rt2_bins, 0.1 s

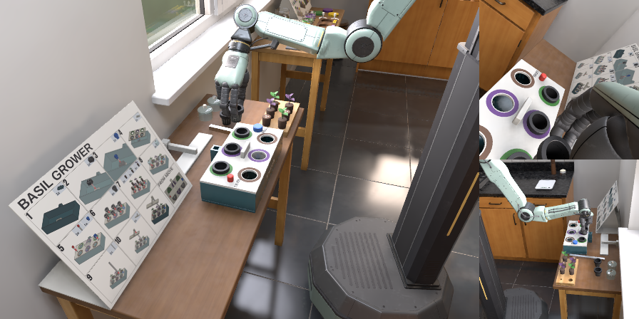R 608 16 173, 1 -1 -100, 35 94 -1, 42, tips 20 25 149, 30 86 150, 8 86 150, -13 50 68. Base. Camera 539 1018 730, 5 -80 -60, -100 -5 -1

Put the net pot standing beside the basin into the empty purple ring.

0 119 143 127 127 128 130 195 128 128 128 128 128 128 128 128 128 128 129 128 128 128 128
